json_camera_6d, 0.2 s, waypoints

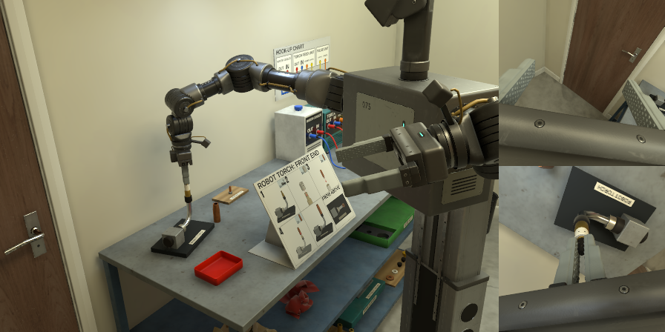R -225 49 1610, 6 93 37, 26 34 -90, 8. L 140 5 645, -95 25 21, 10 -39 92, 110. Camera 1688, -6 -93 -37
{"right": {"position": [-0.225, 0.049, 1.610], "rotation": [0.964, -0.145, 0.222, 0.259, 0.340, -0.904], "gripper": 0.008}, "left": {"position": [0.140, 0.005, 0.645], "rotation": [-0.307, -0.889, -0.339, 0.103, -0.385, 0.917], "gripper": 0.110}}

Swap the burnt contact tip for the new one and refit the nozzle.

{"right": {"position": [-0.225, 0.049, 1.610], "rotation": [0.648, -0.313, 0.695, 0.760, 0.197, -0.620], "gripper": 0.000}, "left": {"position": [0.140, 0.005, 0.645], "rotation": [-0.306, -0.889, -0.339, 0.105, -0.386, 0.917], "gripper": 0.110}}
